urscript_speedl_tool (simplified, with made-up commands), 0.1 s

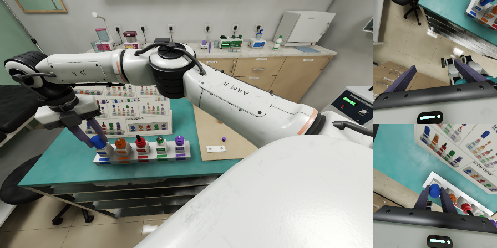R -325 370 271, 0 100 0, 87 0 49, 35. L -404 230 -52, 0 100 0, 81 0 59, 128. Base. Head -36 46. Camera 480, 0 72 69, 100 0 0

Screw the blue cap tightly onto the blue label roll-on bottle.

right: speedl(in_tool([0.000, 0.000, 0.000, -0.01, 0.00, 1.80]), a=5)
right: rq_move(197)
left: speedl(in_tool([0.000, 0.000, 0.000, 0.00, 0.00, 0.00]), a=5)
left: rq_move(0)
set_base([0.000, 0.000, 0.00])
set_head([0.00, 0.00])
